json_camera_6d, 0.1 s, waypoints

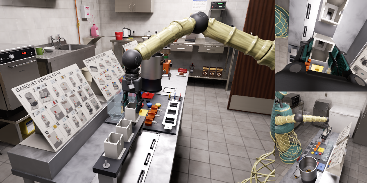R -26 75 900, 0 93 38, -96 -11 26, 51. Base. Camera 614, 0 -93 -38
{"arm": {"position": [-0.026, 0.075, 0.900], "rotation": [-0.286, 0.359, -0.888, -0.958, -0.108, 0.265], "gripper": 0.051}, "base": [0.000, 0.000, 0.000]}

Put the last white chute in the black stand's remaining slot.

{"arm": {"position": [-0.026, 0.084, 0.904], "rotation": [-0.290, 0.359, -0.887, -0.957, -0.109, 0.268], "gripper": 0.040}, "base": [0.000, 0.000, 0.001]}
